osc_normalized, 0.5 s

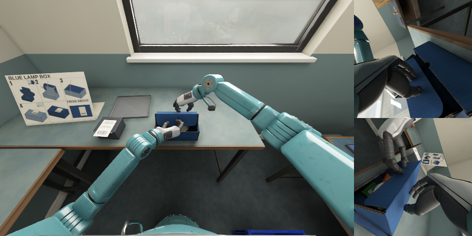R 609 -35 152, 34 0 -94, 1 100 1, 30, tips 15 24 125, 22 70 125, 4 69 125. L 525 23 137, 94 -1 -34, 1 100 0, 30, tips 15 -25 124, 20 -70 126, 4 -69 125. Base. Head 0 46. Camera 136 0 578, 69 0 -72, 0 -100 0

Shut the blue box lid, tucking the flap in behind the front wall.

[-0.042, -0.002, -0.052, 0.000, 0.000, 0.000, 0.38, 0.000, 0.000, 0.000, -0.004, -0.001, 0.006, 0.000, 0.000, 0.000, -0.021, -0.004, -0.101, 0.000, 0.000, 0.000, 0.38, 0.000, 0.000, 0.000, 0.008, 0.004, 0.000, 0.007, -0.004, 0.007, 0.000, 0.000, 0.000, 0.000, 0.000]
